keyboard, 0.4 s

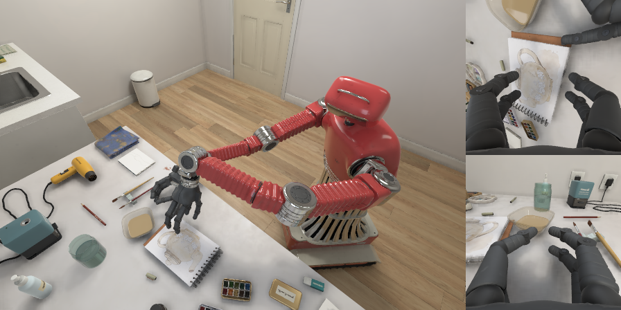R -297 741 490, -67 21 -71, -74 -9 67, 17, tips 18 -17 147, 18 16 147, -18 16 147, -18 -80 144. L -181 714 390, -23 89 -39, 43 46 78, 80, tips 18 48 146, 18 -48 147, -18 -48 147, -18 48 147. Camera 782, -1 71 70, 100 1 0

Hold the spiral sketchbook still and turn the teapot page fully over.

R> x1 ring 0 3 1 L> a4 f20 s8 i1 l1
